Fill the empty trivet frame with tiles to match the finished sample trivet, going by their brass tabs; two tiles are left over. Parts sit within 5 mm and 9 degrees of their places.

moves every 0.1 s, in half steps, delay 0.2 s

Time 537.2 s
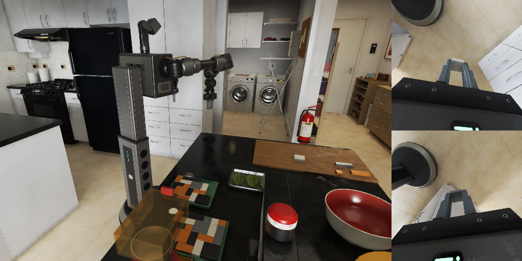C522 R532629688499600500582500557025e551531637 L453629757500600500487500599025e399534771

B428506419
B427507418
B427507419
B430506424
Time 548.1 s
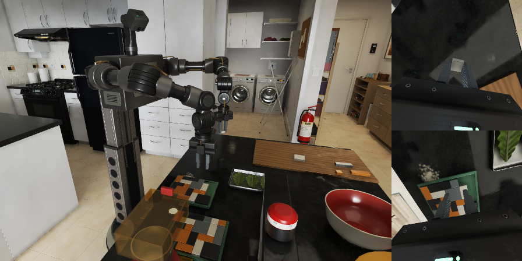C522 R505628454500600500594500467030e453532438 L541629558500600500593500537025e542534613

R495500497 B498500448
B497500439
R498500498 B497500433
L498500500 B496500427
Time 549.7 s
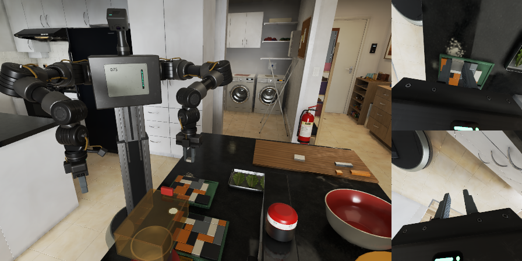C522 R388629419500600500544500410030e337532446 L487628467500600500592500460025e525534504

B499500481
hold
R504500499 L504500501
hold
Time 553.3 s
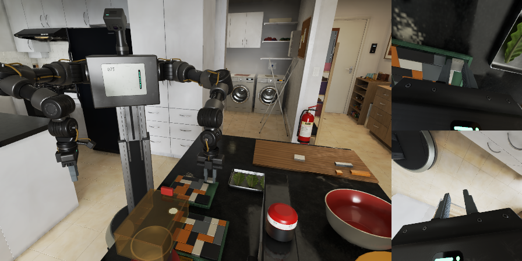C522 R376628437500600500537500407030e324532451 L514646453500600500595500468025e529545503

R500500500 L497502494
L497500494
L499502496
L500504498
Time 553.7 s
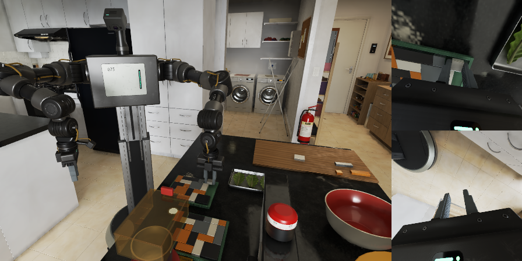C522 R376628437500600500537500407030e324532451 L514647452500600500595500468025e528546503

L500508500
L500508500
L500506502500500502510
L500502502500500502505
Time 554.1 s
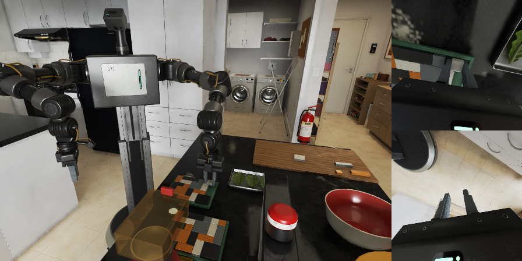C522 R377628437500600500537500407030e324532451 L514648452500600500595500468025e527547502

hold
hold
hold
L500494500504500510500
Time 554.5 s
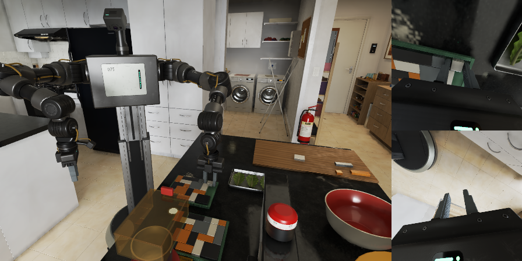C522 R376628437500600500537500407030e324532451 L514649452499600500595501468030e528547503

L500488500507500519500
L500486502508500525500
L498490502508500527500
L496494503507500519500
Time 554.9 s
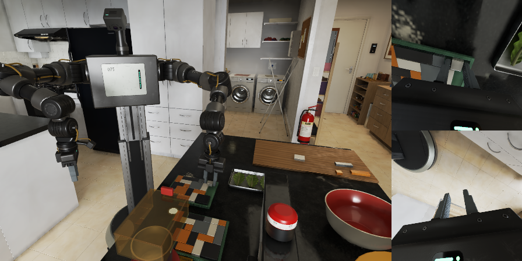C522 R376628437500600500537500407030e324532451 L514647452493600502594507468030e528547503

L492498501
L486500504
L481500505
L483498507
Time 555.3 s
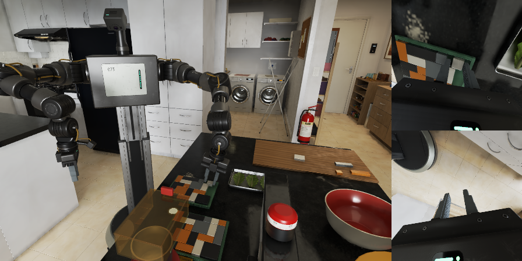C522 R377628437500600500537500407030e324532451 L513646452480598507593521468030e527548502

L486498504
L492500503
hold
L500500500
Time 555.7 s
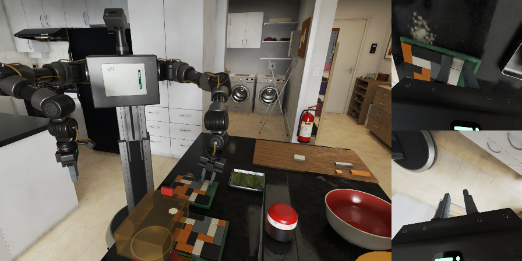C522 R376628437500600500537500407030e324532451 L510646453481598507593521468030e528548503

L504498499
L506488499
L502474500498500498500
L484454502497500492500
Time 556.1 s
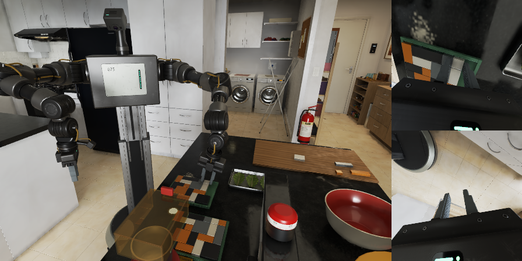C522 R376628437500600500537500407030e324532451 L510646453481598507593521468030e528548503

L461440510496500485500e511450506
L437444514493500481500
L420458519493500479500
L412470520495500483500
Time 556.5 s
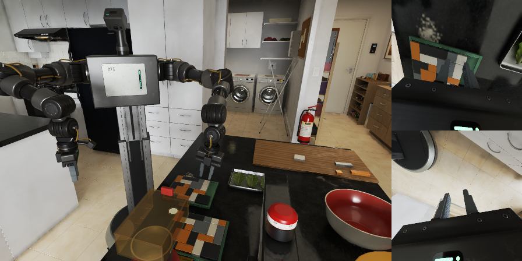C522 R377628437500600500537500407030e324532451 L506636454487599504594513468030e530540504

L412476520496500486500
L420482519499500492500
L432486517
Re498500500 L450488514e477490481
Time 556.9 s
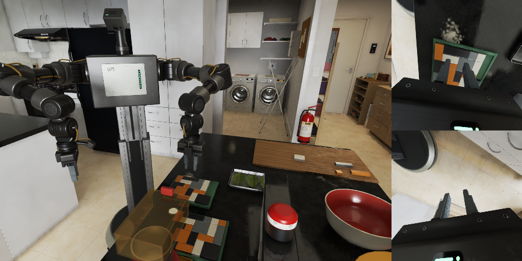C522 R376628437500600500537500407030e324532451 L488630458499600500595501468030e525537500

L465492510
L483496505
hold
hold
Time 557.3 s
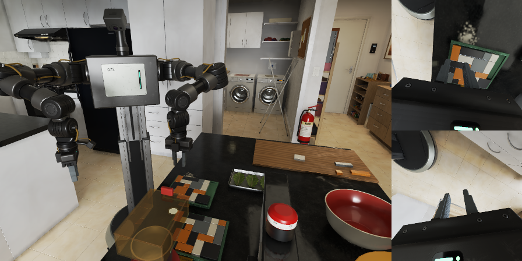C522 R376628437500600500537500407030e324532451 L479628461500600500595500468030e521536497

L500500500
hold
B499500499
B497500496
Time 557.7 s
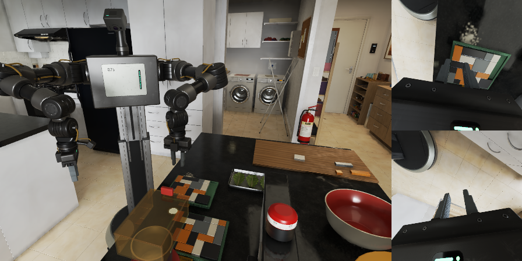C522 R377628437500600500537500407030e324532451 L479628461500600500595500468030e521536497

B493500491
B489500485
B485500479
L496498503 B481500475
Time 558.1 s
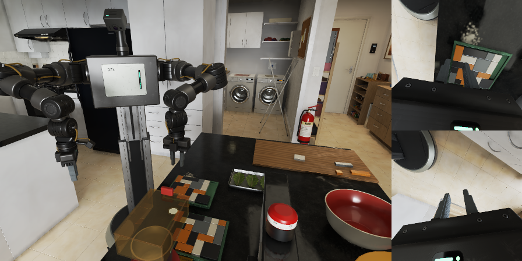C522 R375629438500600500536500407030e323532453 L477629461500600500594501467030e520536497

R496498503 L496498503 B477501470
B474501465
B470501461
B467501459
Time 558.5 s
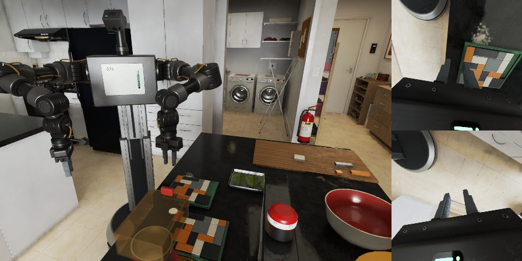C522 R362628450500600500528500404030e309532471 L465628464500600500591501459030e510536496

B463502453
L498498502 B460502448
B456502444
B454503442
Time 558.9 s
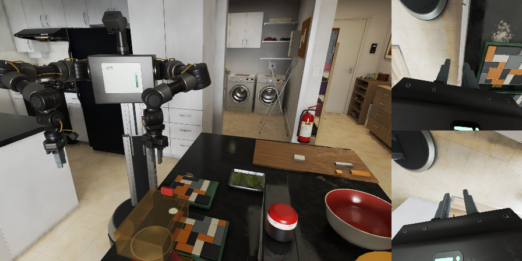C522 R343628470500600500516500401030e293532499 L448629470500600501585501448030e495536496

B450503437
R499498504 B448503435
B446503433
B444504428
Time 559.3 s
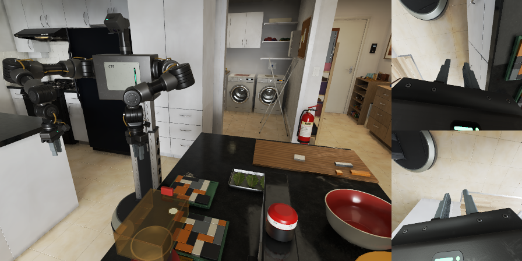C522 R322629501500600500498500400030e278532540 L425628483500600501575500433030e476536500

B441504425
B439505423
L500498502 B437505420
B436505419
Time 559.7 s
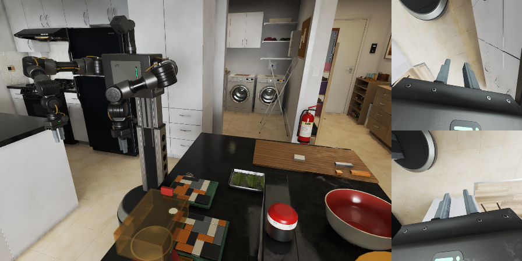C522 R305629543500600500477500403030e270532592 L402629503500600501559500419030e455536510

B433505418
B433505416
B432506413
B430506411
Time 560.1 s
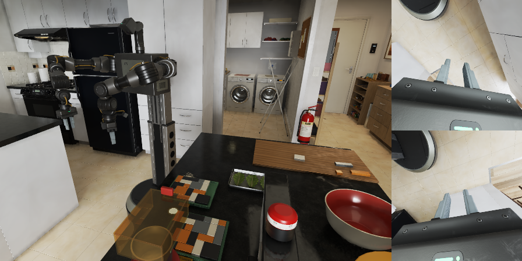C522 R297628588500600500457500410030e272532635 L383628528500600500540500408030e439536521

L500500502 B430506413
R502498502 B431506413
B431506412
B430506413
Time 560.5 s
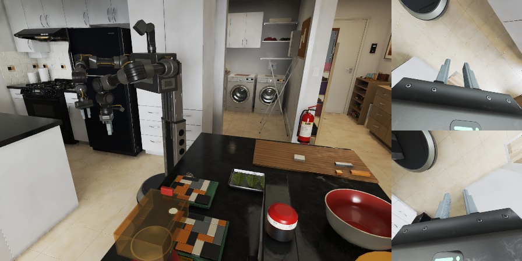C522 R300629643500600500435500424030e289532695 L368628563500600500515500401030e420536541

B429507412
B431507412
B431506413
B433506418
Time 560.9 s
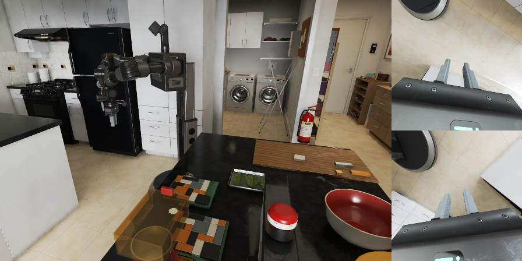C522 R321628702500600500415500447030e331532762 L363629605500600500485500401030e405536574

B433506417
B435506418
B437506422
R500500498 L500500498 B437506423
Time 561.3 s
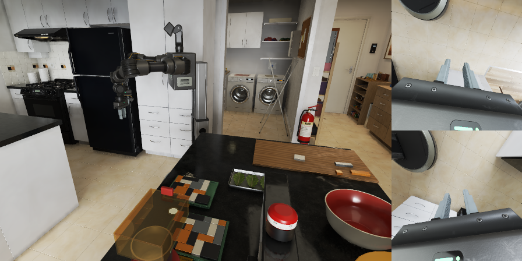C522 R349628741500600500406500467030e365532793 L368628638500600500463500407030e402536593

B440505427
B442505430
B444504433
B448504438
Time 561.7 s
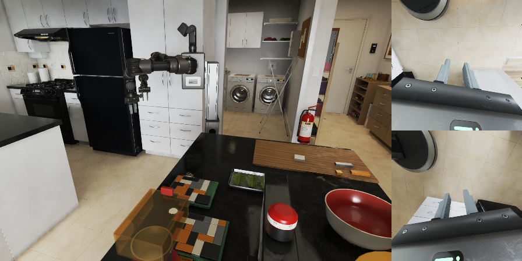C522 R386628775500600500400500490030e413532821 L380628670500600500443500418030e402536619

R497500496 B450504441
B453503444
B455503449
L499500496 B458502452
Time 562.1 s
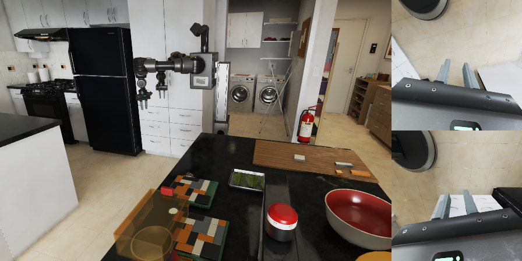C522 R424628796500600500401500511030e460532835 L396628694500600500427500432030e408536640

B462502456
B465502461
R498500498 B469501465
B472501470
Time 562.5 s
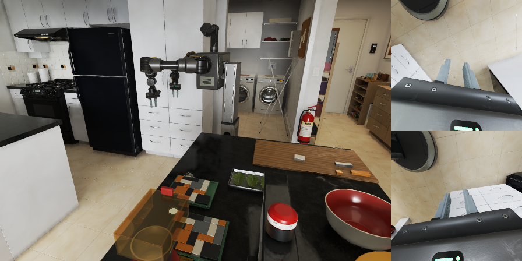C522 R460628807500600500404500529030e506532840 L415628712500600500416500446030e417536658

B475501474
R498500498 B478501478
L500500498 B483500484
R496500499 L497500496 B487500487
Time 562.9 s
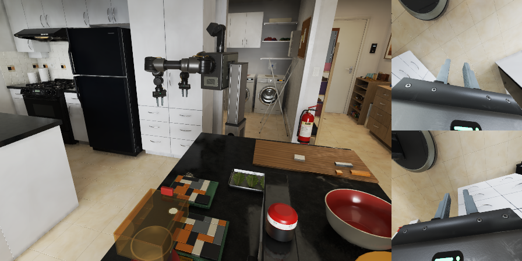C522 R479628811500600500407500537030e525532839 L425628721500600500411500454030e422536665

B491500489
B494500492
hold
B495500502
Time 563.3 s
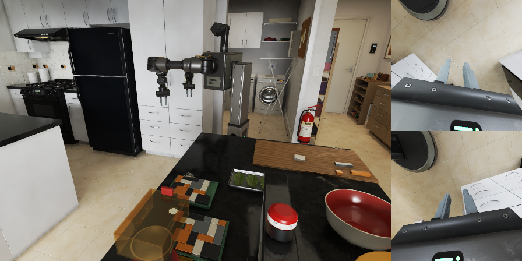C522 R488628811500600500409500541030e535532837 L431628723500600500409500458030e426536667

B489500511
B481500522
R503496493 L505498493 B473499534
B465498545
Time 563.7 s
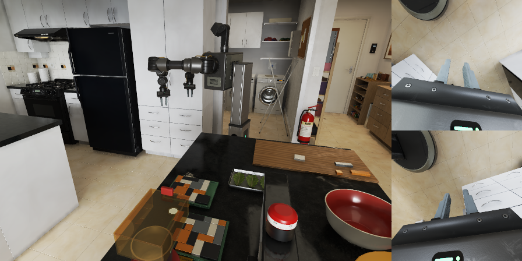C522 R490629809500600500408500540030e537532834 L434629720501600500410500457030e430536662

B458498555
L503498493 B452497560
R502498498 B446496566
B440495573
